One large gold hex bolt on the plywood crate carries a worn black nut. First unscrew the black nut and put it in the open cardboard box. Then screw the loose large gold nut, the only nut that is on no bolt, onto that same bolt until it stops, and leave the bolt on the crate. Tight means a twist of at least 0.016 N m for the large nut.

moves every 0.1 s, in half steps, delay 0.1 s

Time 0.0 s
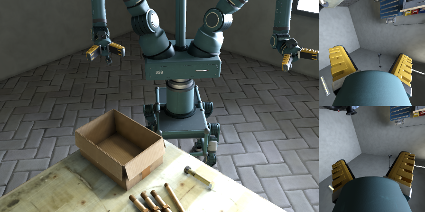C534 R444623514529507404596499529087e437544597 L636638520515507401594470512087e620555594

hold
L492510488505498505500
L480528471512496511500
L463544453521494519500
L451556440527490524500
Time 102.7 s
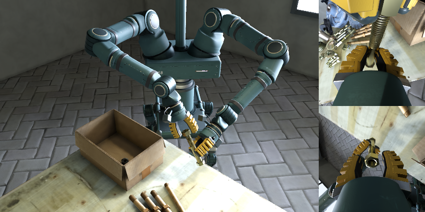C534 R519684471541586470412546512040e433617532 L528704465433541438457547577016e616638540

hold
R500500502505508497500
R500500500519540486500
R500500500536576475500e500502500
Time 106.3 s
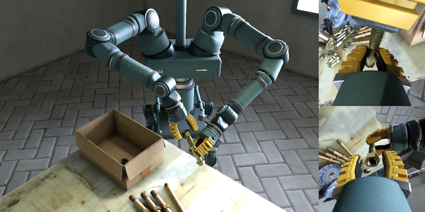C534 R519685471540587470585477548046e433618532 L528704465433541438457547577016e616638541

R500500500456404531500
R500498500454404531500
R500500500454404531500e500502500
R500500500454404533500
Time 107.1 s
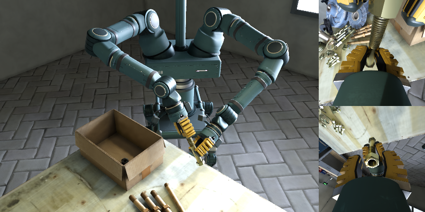C534 R519685471541586470456547576046e433617532 L528704465433541438457547577016e616638540

R498500500456406531500
R500498500457410530500
R500500500473444519500
hold
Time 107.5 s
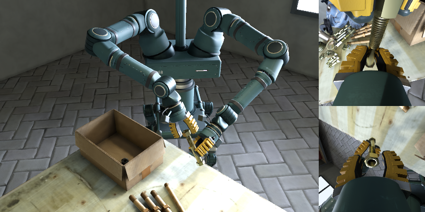C534 R519685471541586470413547516046e433617532 L528704465433541438457547577016e616638541

hold
hold
R500498502500500500476
Re496508501
R500500500
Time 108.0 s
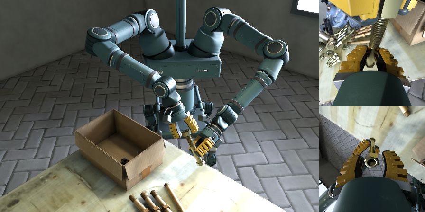C534 R519685471541587471412545512046e433617532 L528704465433541438457547577016e616638541

hold
hold
hold
R500500500510522492500
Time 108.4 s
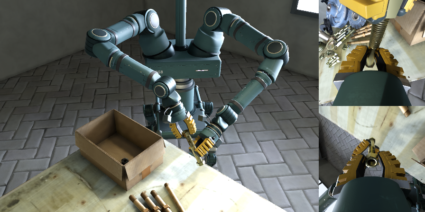C534 R519685471541587471412546512028e433618532 L528704465433541438457547577016e616638541

R500500500529560480495
R500500500541586472500
R502500500544596469500
R502500500544596467500e500504500
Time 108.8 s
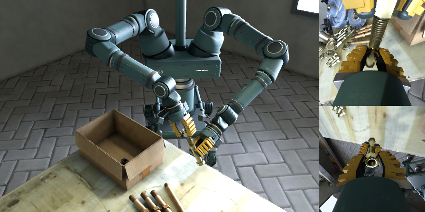C534 R519685471540587471438550560028e433618532 L528704465433541438457547577016e616638541

R500500500544594469500
R500500500546596467500e500504500
R500500500546596467500
R500502500544596469500e498510500
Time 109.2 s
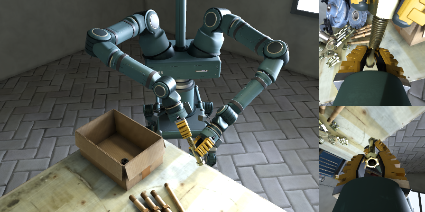C534 R519685471541587471507529595028e433618532 L528704465433541438457547577016e616638541

R500500500546598467500
R500500500546596467500
R502502500544594469500
R502500500544596469500
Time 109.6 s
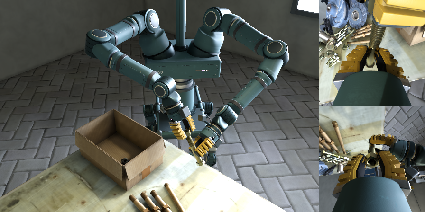C534 R519685471541587471573489568028e433619532 L528704465433541438457547577016e616638541

R500500500546596467500e500504500
R500500500546596467500e496512501
R500500500546596467500
R502500500544596469500
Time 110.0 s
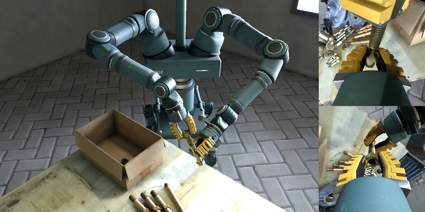C534 R519685471541586471590456494028e433620532 L528704465433541438457547577016e616638541

R500502500544594469500
R500500500546598467500e498506502
R500500500546596469500
R500500500534572475518
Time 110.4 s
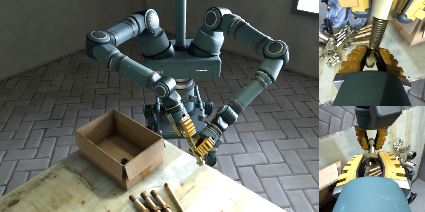C534 R519685471540587470547453426028e432620532 L528704465433541438457547577016e616638541

R500498500517536487500
hold
hold
hold
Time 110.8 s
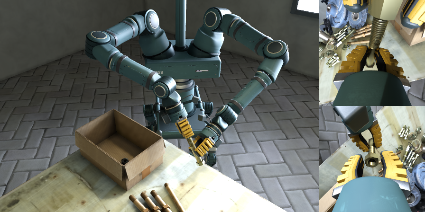C534 R519685471541587471523459412046e432620532 L528704465433541438457547577016e616638541

R500500500
R500500500490478508500
R500500500471440520500e500500500
R500500500459412530500
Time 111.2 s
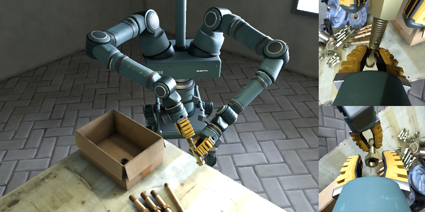C534 R519685471540587471536456418046e433620532 L528704465433541438457547577016e616638540

R500500500454404531500
R500498500454404531500e500498500
R500500502454404533500
R500500500454404533500
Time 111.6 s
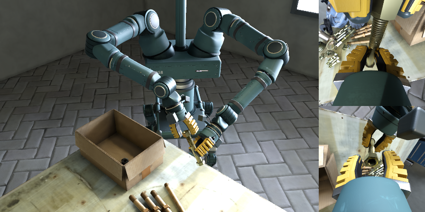C534 R519685471541586471586453480046e433620532 L528704465433541438457547577016e616638540

R502500500454402533500e500500500
R502500500454404533500
R500500500456404531500
R500500500456404533500
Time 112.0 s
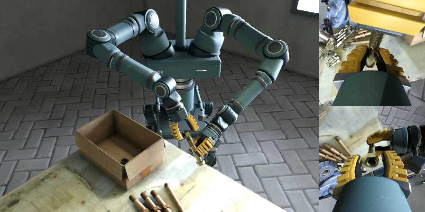C534 R519685471540587470581482556046e433619532 L528704465433541438457547577016e616638541

R500498500454404533500e500500500
R500498502454404531500
R498500500454404531500
R500500500454404533500
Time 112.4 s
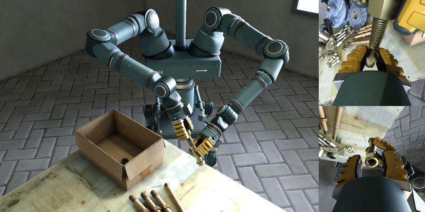C534 R519685471541586470522522595046e433618532 L528704465433541438457547577016e616638541

R500500500456404533500e500502500
R500500500454404533500
R500500500454404533500
R500498500454404533500
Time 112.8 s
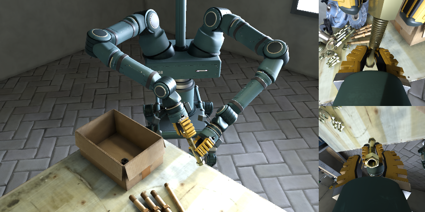C534 R519685471540586470449549571046e433618532 L528704465433541438457547577016e616638541

R500500500456404533500e498500502
R500500500466424525500
R500500500483462513500
hold
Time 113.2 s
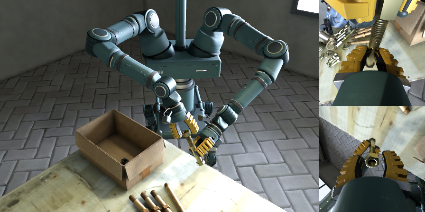C534 R519685471541587470412546514046e433618532 L528704465433541438457547577016e616638541

hold
hold
R500500500500500500476
hold
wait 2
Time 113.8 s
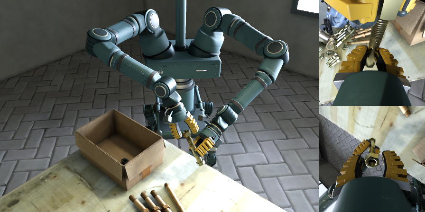C534 R519685471540587470412545512046e433618532 L528704465433541438457547577016e616638541

hold
hold
R500500502510522492500
R500500500529560480500
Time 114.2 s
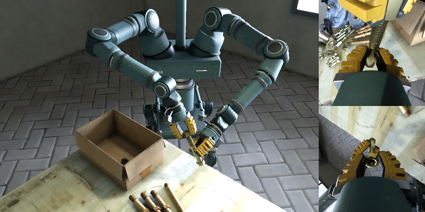C534 R519685471540587470412545512028e433618532 L528704465433541438457547577016e616638541

R500500500541586470500e500504500
R500500500544594469500
R500500502546596467500e498508500
R502500500546596467500
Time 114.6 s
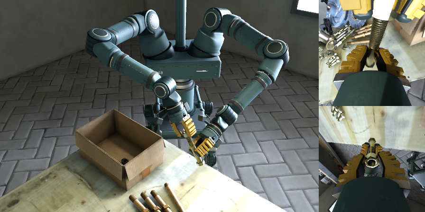C534 R519685471540587470444549567028e433618532 L528704465433541438457547577016e616638540

R500502500544594469500
R500502500546598467500
R500500500546598467500e500504500
R500500500546596467500
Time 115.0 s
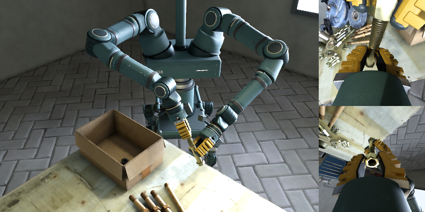C534 R519685471541586471517525595028e433618532 L528704465433541438457547577016e616638541

R500500500544594469500e500504500
R500498500544596469500
R502500500546596467500e500504500
R502500500546596467500e498510500
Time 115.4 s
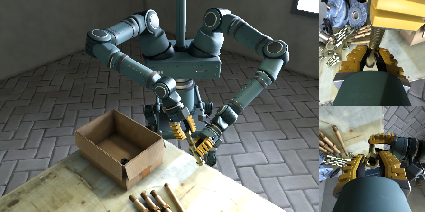C534 R519685471540586470578484560028e433619532 L528704465433541438457547577016e616638540

R500500500546598467500
R500500500546596467500
R500502500546596467500
R500500500546596469500e500504500
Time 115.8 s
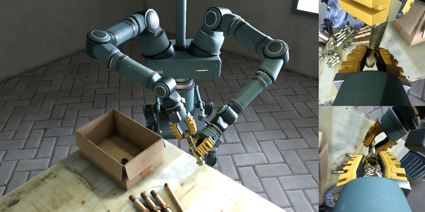C534 R519685471541586471587454485028e433620532 L528704465433541438457547577016e616638540

R500500500544594469500
R500500500544594469500e498508502
R500500500536574475517
R500500500517536487500
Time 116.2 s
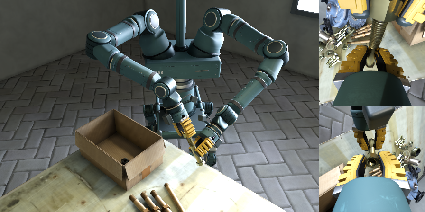C534 R519685470540586470539454420028e433621532 L528704465433541438457547577016e616638540

hold
R500500502500500500500
hold
R500500500
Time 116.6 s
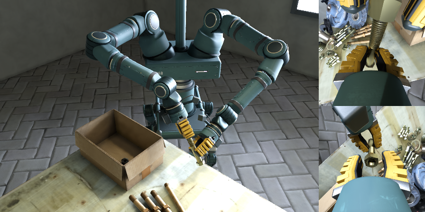C534 R519685471541586470523459412045e433621532 L528704465433541438457547577016e616638540

R500500500490478508500
R500500500471440520500
R500500500459414528500
R500500500456406531500e500498500
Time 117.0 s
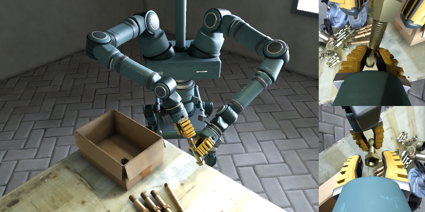C534 R519685470540587470544453424045e433620532 L528704465433541438457547577016e616638540

R500500500454402533500
R500500500454404533500
R502500500454406531500e500498500
R502498500454402533500
